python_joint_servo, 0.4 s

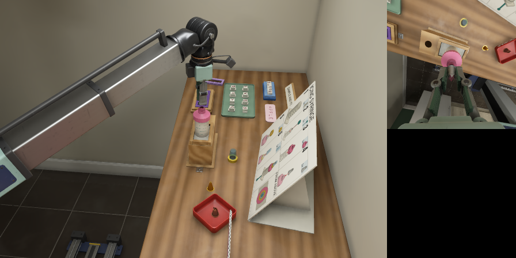R joints 44 103 222 222 0 -103 -153, 686 -611 247, 0 0 -100, -94 -33 0, 18. Torso joints 606. Camera -303 -692 895, 78 9 -62, 10 -100 -2
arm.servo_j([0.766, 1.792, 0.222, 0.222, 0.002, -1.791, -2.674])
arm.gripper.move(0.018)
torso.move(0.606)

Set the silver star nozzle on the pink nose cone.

arm.servo_j([0.765, 1.771, 0.219, 0.219, 0.002, -1.769, -2.674])
arm.gripper.move(0.012)
